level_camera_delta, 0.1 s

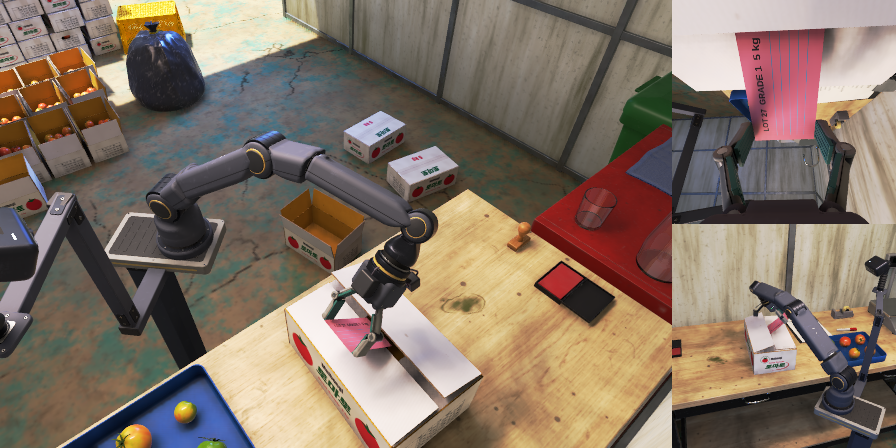R 11 700 421, -52 77 -37, 58 0 -81, 76. Camera 925, 0 72 70, 100 0 0

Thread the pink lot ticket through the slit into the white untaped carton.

R518518514500500500497
